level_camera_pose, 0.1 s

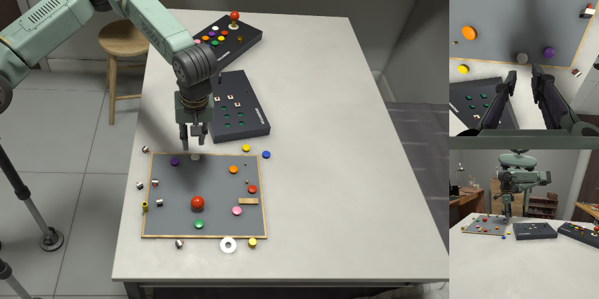R -27 723 648, -1 99 11, -99 1 -11, 27. Camera 789, 5 76 65, 100 -7 0
R493681412499599511401501489027

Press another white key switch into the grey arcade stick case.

R485682401499599512400500493027
